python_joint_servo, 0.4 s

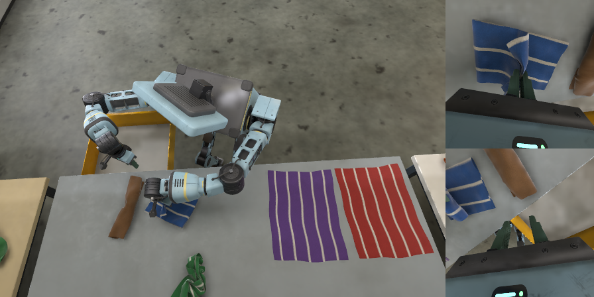R joints 135 63 -81 117 107 -100 62, 445 -283 948, 0 10 -99, -9 -99 -10, 40. L joints 135 -2 -97 68 103 -87 66, 542 -72 876, 0 -1 -100, -6 -100 1, 5. Torso joints 297. Base. Camera 707 327 2000, -41 -20 -89, -34 94 -5
right.servo_j([2.357, 1.094, -1.408, 2.042, 1.862, -1.739, 1.084])
right.gripper.move(0.040)
left.servo_j([2.357, -0.043, -1.691, 1.190, 1.802, -1.514, 1.152])
left.gripper.move(0.005)
torso.move(0.297)
base.move(0.000, 0.000, 0.000)

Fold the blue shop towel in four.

left.servo_j([2.275, -0.155, -1.702, 1.075, 1.752, -1.450, 1.150])
left.gripper.move(0.007)
